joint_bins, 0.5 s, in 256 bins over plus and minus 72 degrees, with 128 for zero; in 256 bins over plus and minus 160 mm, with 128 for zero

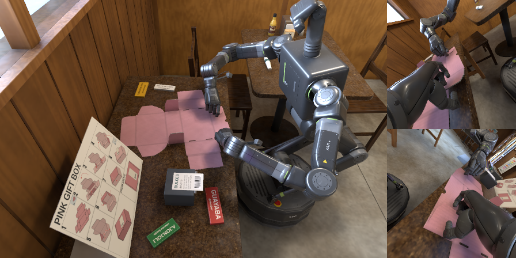R joints 65 47 -61 111 92 -65 -37, 429 -90 5, 0 8 -100, 0 100 8, 26, tips 16 18 107, 17 75 108, 6 43 74, -10 40 66, -21 39 60. L joints 57 57 -54 108 112 -59 -58, 429 143 18, 0 -29 -96, 0 96 -29, 26, tips 17 -19 106, 17 -76 108, 6 -44 75, -10 -40 66, -22 -39 59. Torso joints 171. Base. Camera 690 922 899, -10 -71 -70, -99 15 0

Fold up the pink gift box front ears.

128 128 128 128 128 128 128 71 127 129 128 128 128 128 128 128 128 128 128 128 128 128 128 139 118 122 133 114 127 149 69 128 128 128 128 128 128 128 128 128 128 128 128 128 128 128 129 128 128 128
